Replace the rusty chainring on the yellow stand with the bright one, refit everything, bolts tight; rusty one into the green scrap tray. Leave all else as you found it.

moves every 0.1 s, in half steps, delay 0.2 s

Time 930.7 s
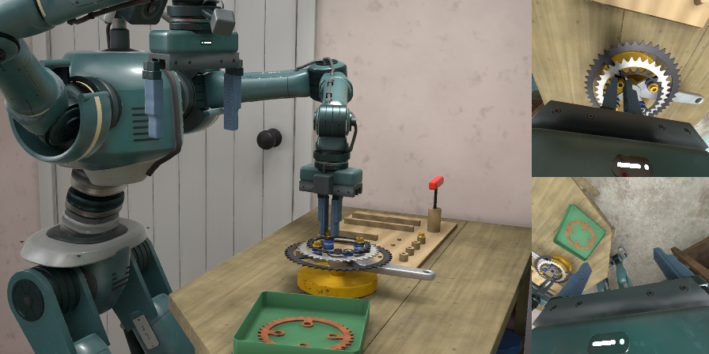C511 R476535505499600500425500434110e406503516 L533600611500600500588500453012e535531684

L500500498500534500500
L500500498500560500500
L500500498500584500500e500500500
L500500498500596500500
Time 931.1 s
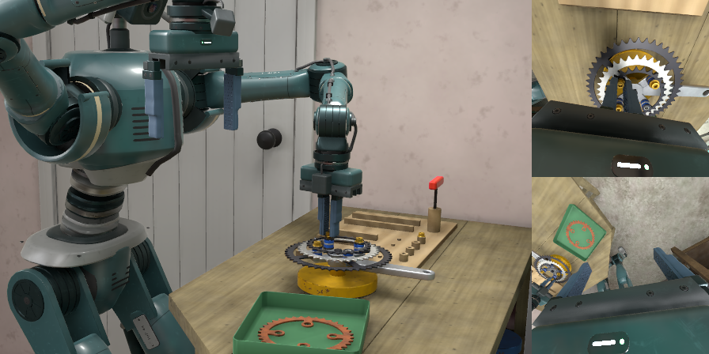C511 R476535505499600500425500434110e406503516 L533600611500600500574500432012e535532684

L500500498500602500500
L500500498500604502500e500500500
L500500498500602502500
L500500498500602500500
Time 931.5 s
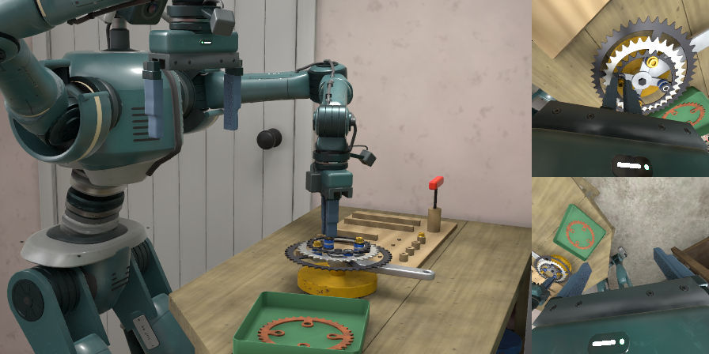C511 R476535505499600500425500434110e406503516 L533600611501600501518500402012e535533684

L500500498500604500500
L500500498500604500500e500500500
L500500498498602500500
L500500498500602500500
